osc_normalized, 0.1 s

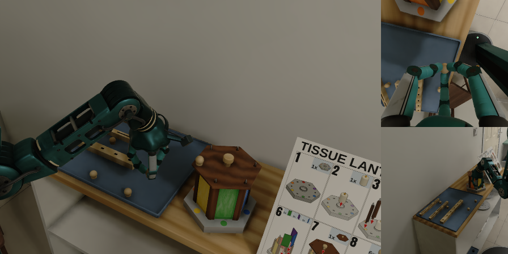R 256 -291 113, 2 -1 -100, -72 69 -2, 11, tips 0 -13 151, 12 7 151, -13 7 152. Base. Camera -337 -365 668, 82 -3 -57, 2 -100 8

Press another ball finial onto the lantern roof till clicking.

[-0.080, -0.115, 0.101, -0.015, -0.013, -0.082, 0.53, 0.000, 0.000, 0.000, 0.000, 0.000, 0.000, 0.000, 0.000, 0.000, 0.000, 0.000, 0.000]
